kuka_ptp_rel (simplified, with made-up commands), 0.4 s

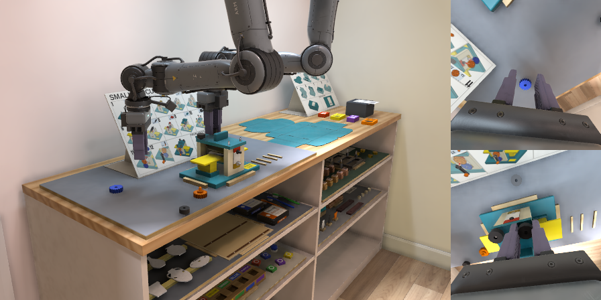R joints -6 -4 -33 96 -67 -98 -77, 255 26 984, 0 0 -100, -7 -100 0, 25. L joints -22 -1 1 110 32 -88 6, 290 292 962, 0 0 -100, -64 77 0, 35. Torso joints 774. Base. Camera -578 988 1307, 60 -74 -30, -78 -63 0

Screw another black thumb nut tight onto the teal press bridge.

R: PTP_REL {A1 0.02, A2 2.54, A3 -3.01, A4 1.27, A5 10.48, A6 1.54, A7 15.93}
R: GRIP(0.0)
